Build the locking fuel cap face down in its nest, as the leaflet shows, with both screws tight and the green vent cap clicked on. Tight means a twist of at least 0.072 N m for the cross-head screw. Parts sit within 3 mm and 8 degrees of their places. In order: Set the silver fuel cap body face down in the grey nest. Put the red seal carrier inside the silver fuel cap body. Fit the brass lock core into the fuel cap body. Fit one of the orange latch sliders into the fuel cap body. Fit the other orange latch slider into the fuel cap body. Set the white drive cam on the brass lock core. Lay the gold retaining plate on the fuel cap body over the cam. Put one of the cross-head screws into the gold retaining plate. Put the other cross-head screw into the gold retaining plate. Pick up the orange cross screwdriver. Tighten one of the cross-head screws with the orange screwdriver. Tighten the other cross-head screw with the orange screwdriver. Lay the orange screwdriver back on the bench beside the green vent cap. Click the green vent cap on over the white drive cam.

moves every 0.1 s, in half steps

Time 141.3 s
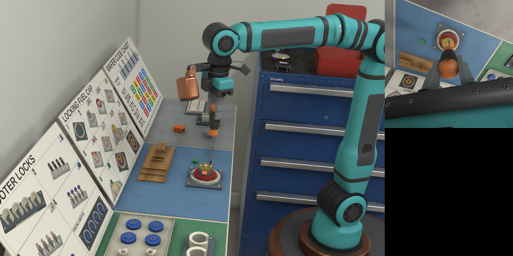C524 R525648609501600502554501416031

R502498501500358500500
R502498501500360500500
R504498502500360500500
R504498502501360498500
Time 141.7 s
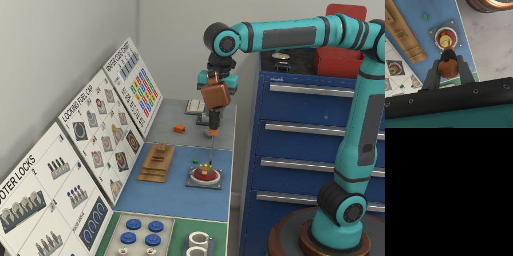C524 R525648609499600502597501474031

R504498502501358498500
R502496501500358500500
R502496501500358500500
R502496501502362501500
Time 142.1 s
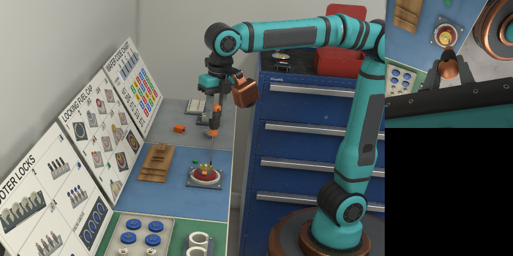C524 R526648609499600501584501554031

R502498501502368501500
R502502501502406501500
R502506501500454500500
R502506501500524500500
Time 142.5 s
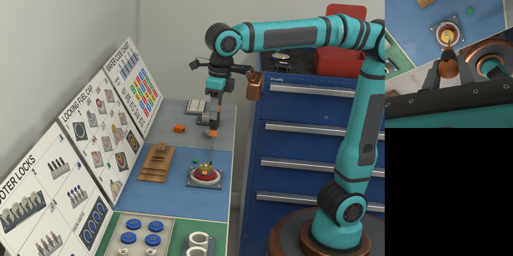C524 R526648609498600500528500596031

R502504501500580500500
R501504498500618500500
R500504500500636500500
R500502500500640500500
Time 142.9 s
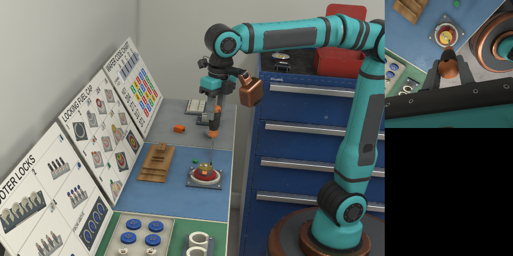C524 R526649609498600501567500574031

R502502501497642501500
R502502501499642502500
R502502501499644502500
R502502501499644502500
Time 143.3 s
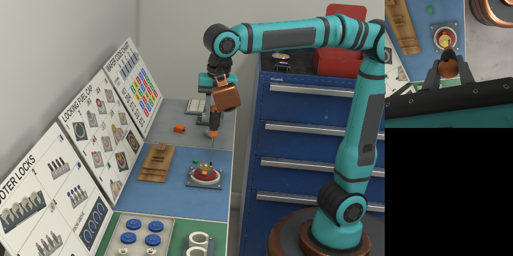C524 R526649609500600502600500500031

R501502503499644502500
R501502503499642502500
R501502503499642502500
R502502501500642500500
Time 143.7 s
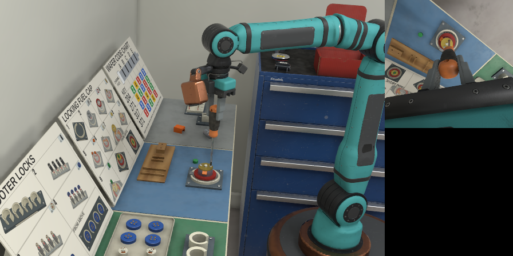C524 R525649609501600501567500426031

R502502501500642500500
R502502501500642500500
R502502501500642500500
R504502502502644501500
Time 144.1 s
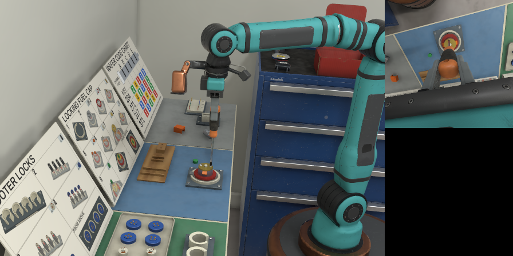C524 R525649609502600500480500402031

R504502502502644501500
R504502502502644501500
R502502501500642500500
R502502501500642500500
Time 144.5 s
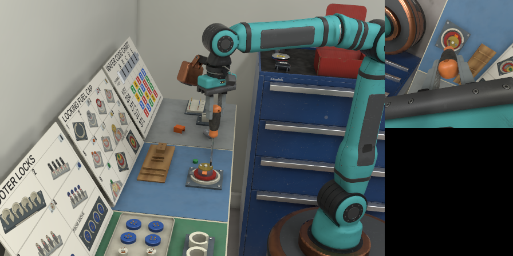C524 R526649609501600498414500449031

R502502501500642500500
R503502499502642501500
R503502499500640500500
R503502499500606500500
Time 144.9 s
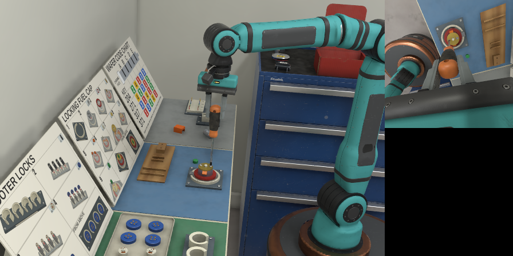C524 R526649609499600498404500529031

R502502501500560500500
hold
hold
hold
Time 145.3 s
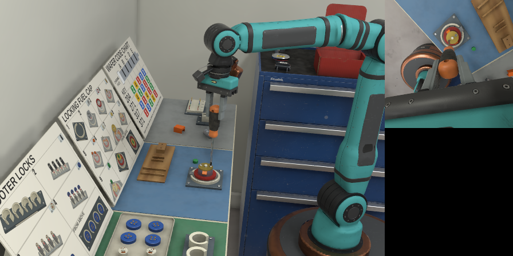C524 R526649609499600498415500553031

R502496501
R502492501500494500500
R502490501500454500500
R502492501502410501500
R502494501502374501500
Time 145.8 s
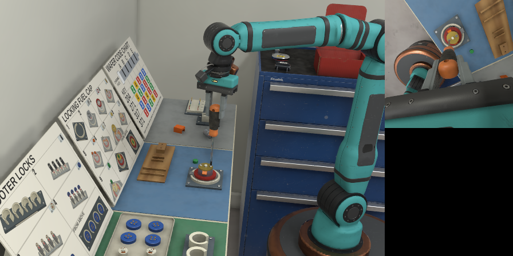C524 R526648609500600498409500541031

R502496501502362501500
R502496501500360500500
R502498501500360500500
R502498501500360500500
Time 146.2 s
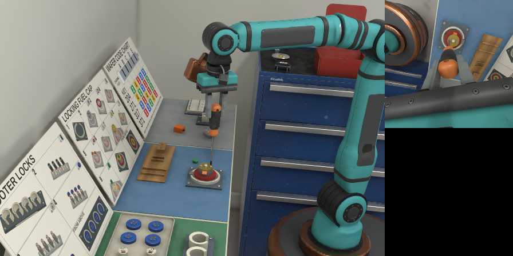C524 R525648609501600499411501454031

R500498500499358502500
R502498501499358502500
R502498501500358500500
R502498501500360500500
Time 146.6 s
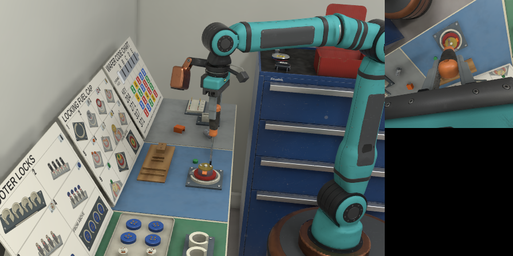C524 R525648609501600501475501403031

R503496499500360500500
R503496499500360500500
R503496499500358500500
R502498501500358500500
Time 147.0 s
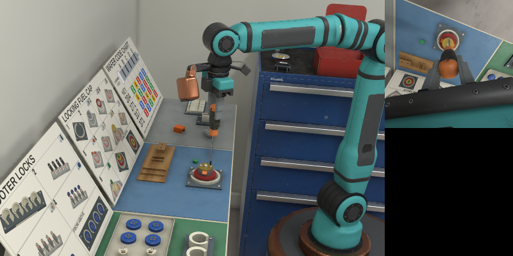C524 R525648609501600502545501411031

R502498501500358500500
R502498501501360498500
R502498501501360498500
R502498501501358498500
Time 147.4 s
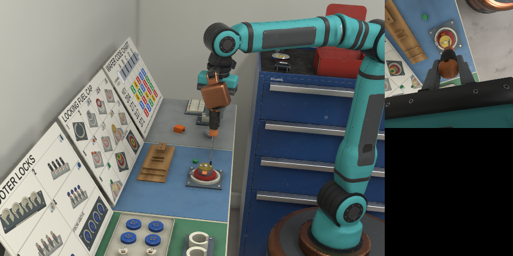C524 R525648609499600502599501484031

R504498502500358500500
R504496502500358500500
R504496502500360500500
R502496501500362500500
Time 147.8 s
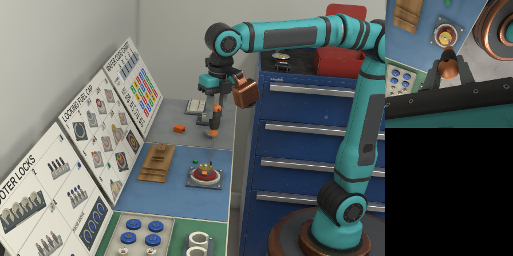C524 R526648609498600501578501563031

R502498501502368501500
R502502501502404501500
R502508501502452501500
R502508501500524500500
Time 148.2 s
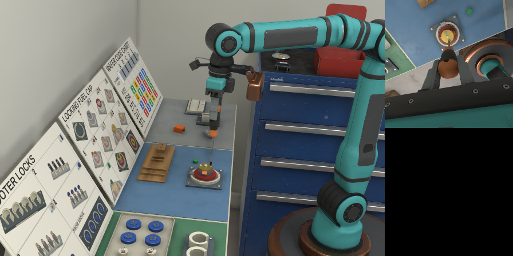C524 R526649609498600500528500596031

R502504501500580500500
R500504500500620500500
R500504500498636499500
R500502500498642499500
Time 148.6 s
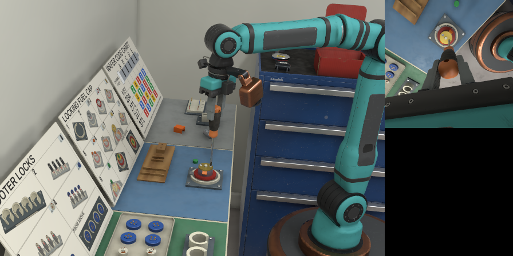C524 R526649609499600502574500567031

R502502501497642501500
R502502501499642502500
R502502501499642502500
R500502500499644502500
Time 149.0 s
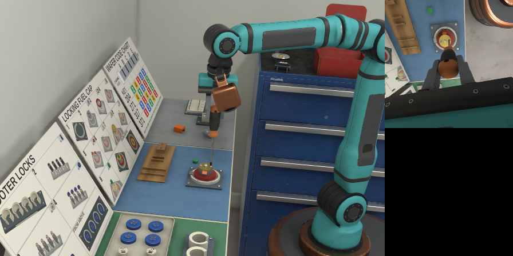C524 R526649609500600502600500490031

R500502500499644502500
R502502501499644502500
R501502503499642502500
R501502503499642502500
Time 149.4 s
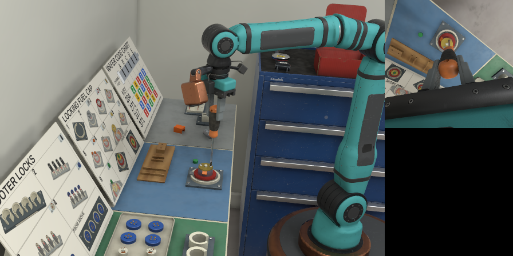C524 R525649609501600502559500419031

R501502503499642502500
R502502501499644502500
R502502501501644503500
R502502501502644501500
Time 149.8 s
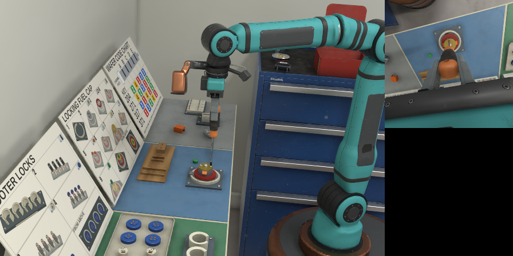C524 R525649609502600500491500400031

R502502501502642501500
R504502502500642500500
R504502502501642503500
R504502502502644501500
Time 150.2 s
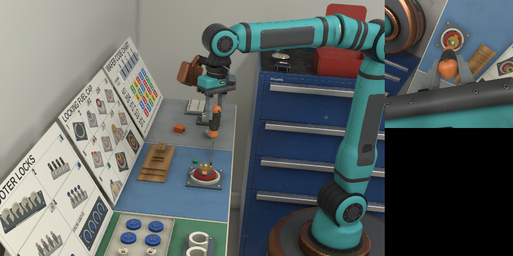C524 R525649609501600499420500440031

R502502501500644500500
R502502501500642500500
R502502501500640500500
R503502499500606500500
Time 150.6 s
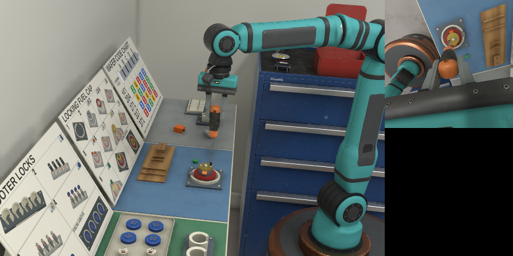C524 R526649609500600498402500519031

hold
hold
hold
R502502501500502500500
hold
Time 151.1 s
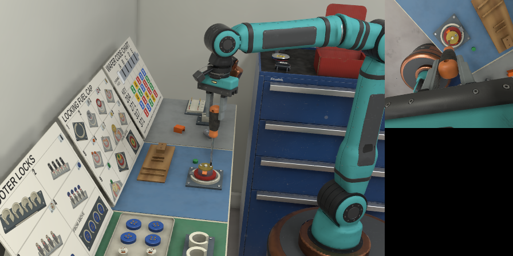C524 R526649609499600498415500553031

hold
R502496501
R502492501500494500500
R502490501502454501500
R502492501502410501500
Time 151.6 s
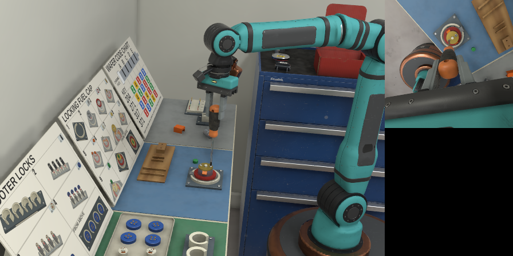C524 R526648609499600498412500547031

R502494501502374501500
R500496500500362500500
R500496500500360500500
R502498501500360500500
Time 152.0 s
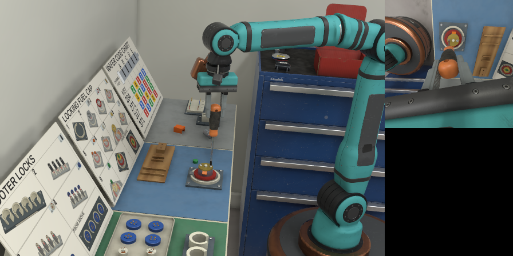C524 R525648609501600499404501473031

R502498501499360502500
R502498501499358502500
R502496501499358502500
R502498501500358500500
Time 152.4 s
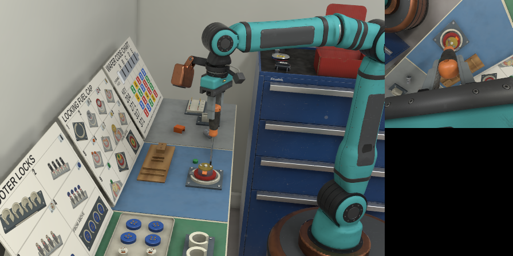C524 R525648609501600500446500416031

R503498499500360500500
R503498499500360500500
R503496499500360500500
R502496501500358500500
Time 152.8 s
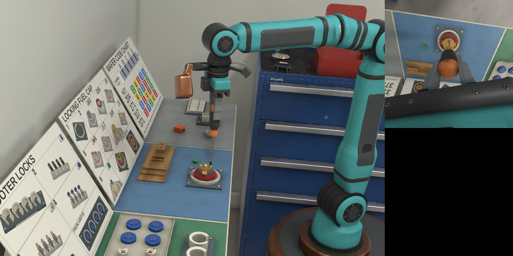C524 R525648609501600501526501403031

R502498501500358500500
R502498501500358500500
R502498501500360500500
R502496501500360500500
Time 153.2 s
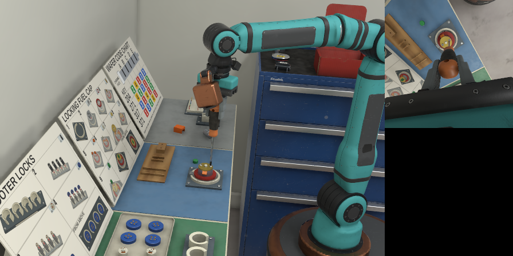C524 R525648609500600502589501455031

R502498501500360500500
R504498502500358500500
R504498502500358500500
R504496502502360501500
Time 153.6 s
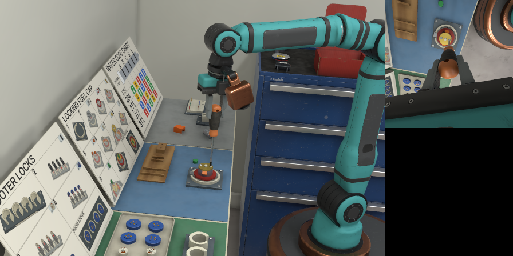C524 R526648609498600501589501545031

R502496501502362501500
R502498501502368501500
R502502501501404498500
R502508501501452498500
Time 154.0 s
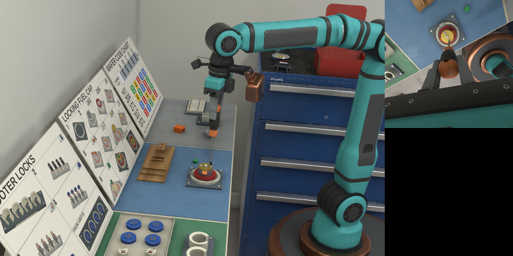C524 R526648609498600500533501594031

R502506501500522500500
R503504499500578500500
R503504499500616500500
R500504500498630499500
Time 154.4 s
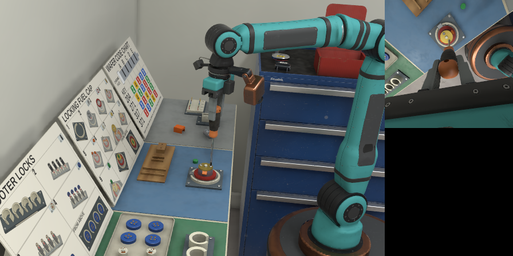C524 R526649609498600501559500581031

R500502500498634499500
R502502501497634501500
R502502501499634502500
R502502501499632502500
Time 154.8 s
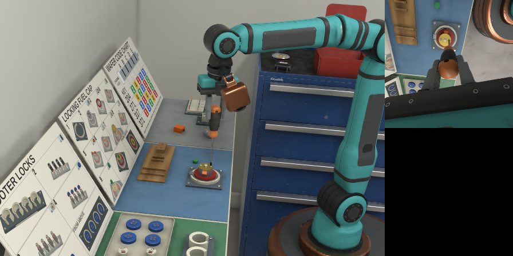C524 R526649609499600502599500516031

R500502500499634502500
R500502500500634500500
R501502503499634502500
R501502503499634502500
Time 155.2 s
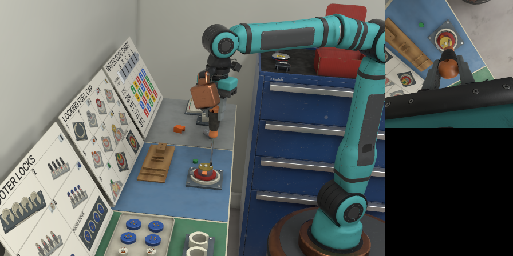C524 R525649608501600502587500450031

R501502503499634502500
R502502501499634502500
R502502501500634500500
R502502501499634502500
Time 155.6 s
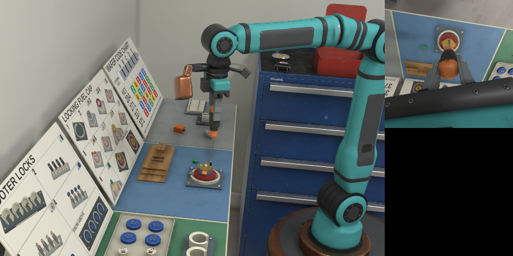C524 R525649609502600501517500402031

R502502501500634500500
R502502501500632500500
R502502501502632501500
R504502502502634501500
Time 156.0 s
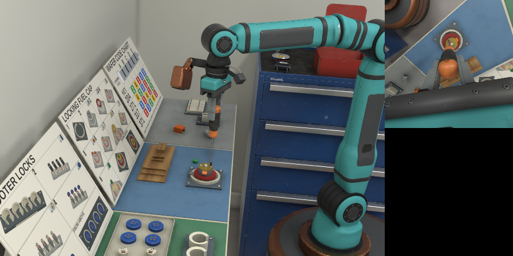C524 R525649609502600499452500413031

R504502502502634501500
R504502502500630500500
R502502501500596500500
hold
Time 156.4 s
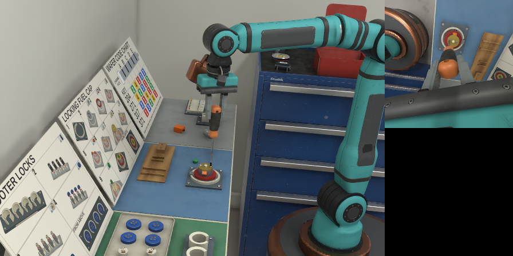C524 R526649609500600498403500476031

hold
hold
R502502501502504501500
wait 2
R502500501502492501500
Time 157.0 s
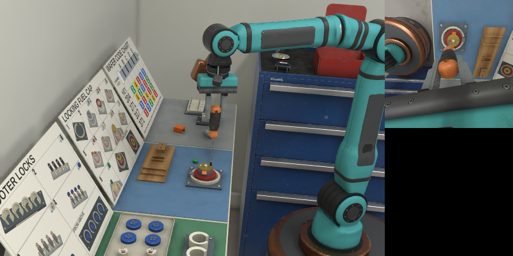C524 R526649609501600498401500483031

R502498501502482501500
R502492501502478501500
R502484501502480501500
R502476501500478500500
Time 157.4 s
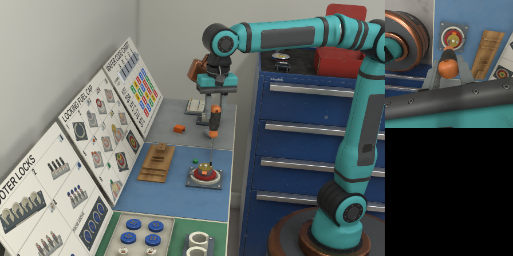C524 R525648609501600499404500473031

R501472503502472501500
R498470508509464504500
R497472516519458511500
R497478530529448518500
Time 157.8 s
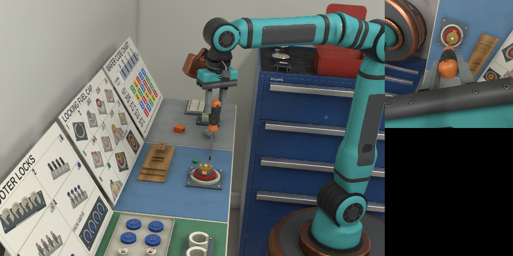C524 R525644610499600503411500455031

R499490546535440525500
R504506562538434531500
R509520575536434537500
R513534590532434539500
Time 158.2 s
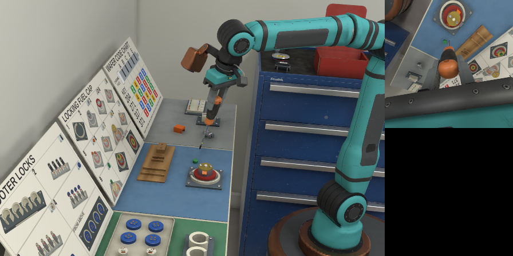C524 R525644619478596520433500426031

R515546602527436541500
R515558606523440541500
R515564606517444539500
R512568598513454535500
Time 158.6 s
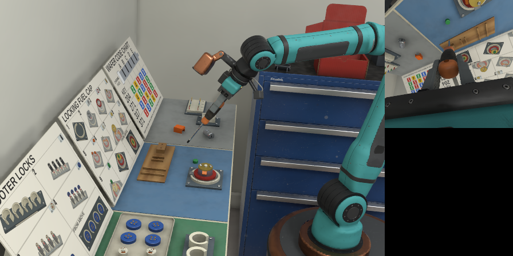C524 R527653636450584519464500407031

R510566588509462528500
R506564573507472523500
R504558559504478520500
R502556547502482514500
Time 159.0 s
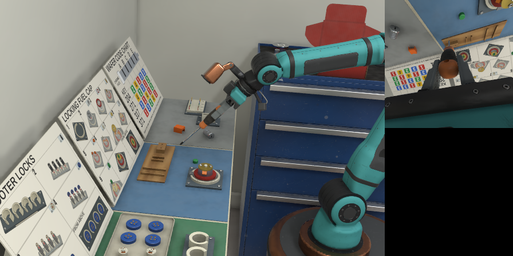C524 R527664649435575511483500401031

R501550540501486512500
R501534527
R502516514
hold
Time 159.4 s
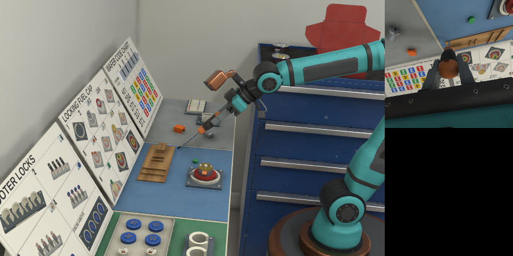C524 R527671654431572507490500401031

hold
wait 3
R501498498
hold
hold
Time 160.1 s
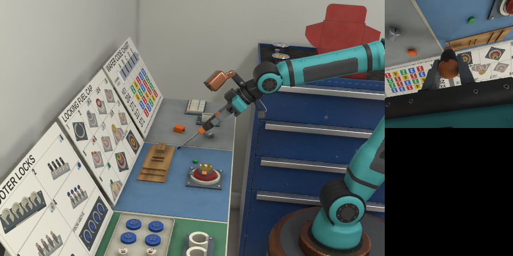C524 R527672654431572507489500401031

hold
R516516499499498502507
R530534496
R544554496
R548566496
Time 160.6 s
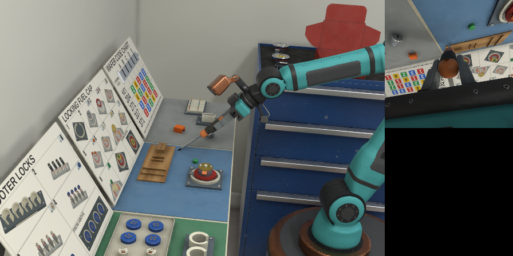C524 R531676653430571507490500400031

R544574496501500498500
R539580496
R528578497
R519574498
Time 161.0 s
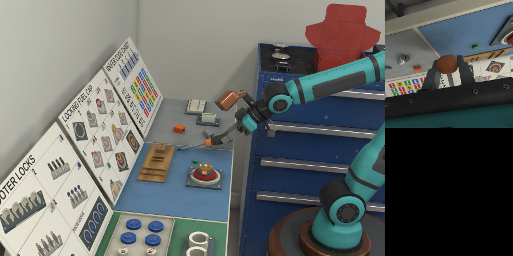C524 R537689653430571507490500400032

R509564500
R503554499
R500534500
hold
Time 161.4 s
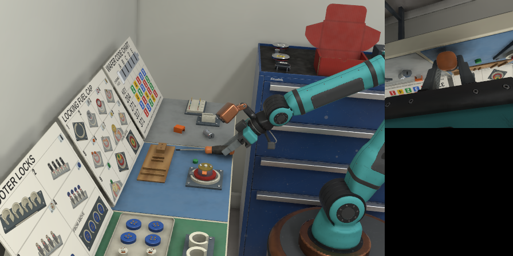C524 R538699653430571507490500400032

R500504500499500497500
hold
hold
hold
